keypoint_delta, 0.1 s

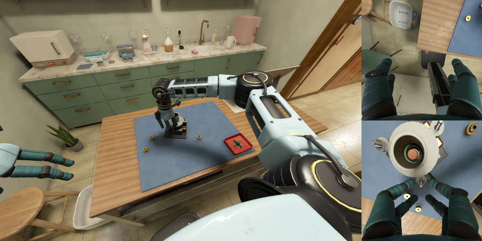R -70 478 409, 0 100 0, 68 0 -74, 26, tips 19 -21 131, 19 21 130, -19 15 131, -19 -16 131. L -329 289 82, 0 100 0, 88 0 47, 112, tips 19 66 131, 19 -66 131, -19 -66 131, -19 66 131. Base. Head -28 47. Camera 585, 0 73 69, 100 0 0

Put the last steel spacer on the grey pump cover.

R501473500498499503503499496t500500501i500500500m500506500r500495500 L500500500 B500500500 E501500
